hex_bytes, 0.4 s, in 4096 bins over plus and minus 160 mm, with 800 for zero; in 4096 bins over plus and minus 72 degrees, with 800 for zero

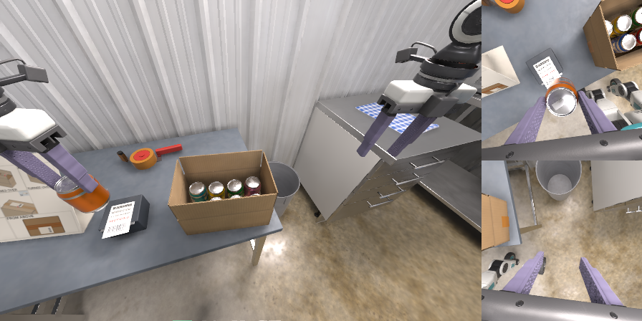R 358 280 310, 0 100 0, 100 0 1, 72. L -361 283 205, 0 100 0, 100 0 -9, 65. Base. Head 0 46. Camera 1364, 0 72 70, 100 0 0

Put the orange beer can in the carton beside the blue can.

800800800800800800709A71D1B8098007FDA54926800800800800800
